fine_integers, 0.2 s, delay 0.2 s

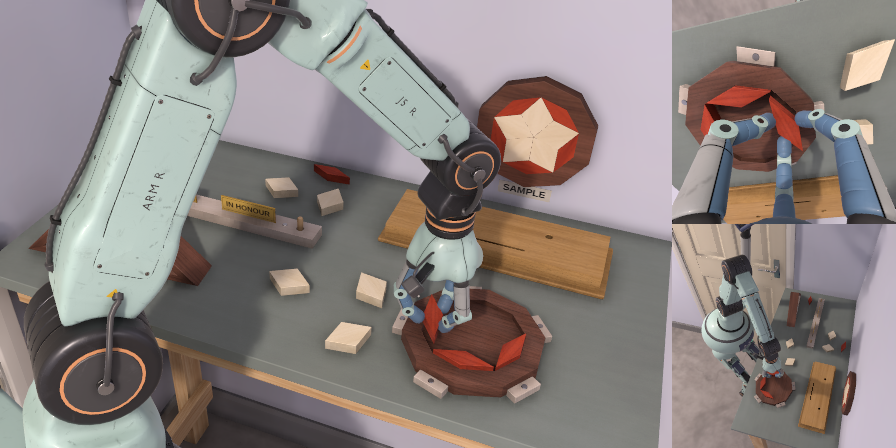R 366 -166 935, 0 1 -100, 38 92 1, 26, tips 0 -19 146, 20 12 146, -18 11 145. Base. Camera -283 -524 1621, 62 51 -59, 64 -77 1
36557,-16601,93530,-6131,-30804,-165,2575,0,-1871,14612,2010,1165,14649,-1772,1066,14538,0,0,0

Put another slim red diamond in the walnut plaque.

36615,-16572,93218,-6155,-30822,-102,1093,0,-1501,14404,1110,765,14249,-1287,1102,14374,-19,-13,0
